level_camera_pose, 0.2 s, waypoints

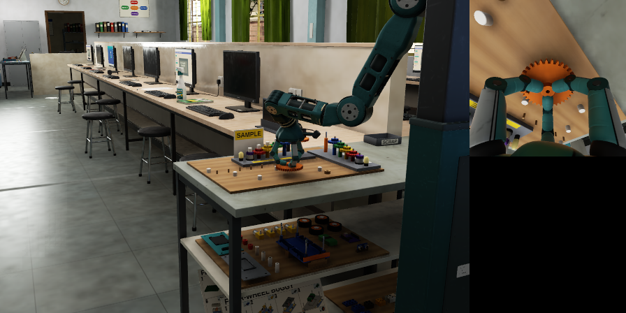R 188 430 1605, 0 100 0, -74 0 -67, 16, tips 0 -17 135, 14 8 135, -14 8 136. Base. Camera 1241, 0 24 97, 100 0 0
R547608651500600500426500433016t500500500i500500500m500500500 B500500500

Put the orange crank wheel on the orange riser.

R553602661500600500432500426002t500504497i492495495m508495495
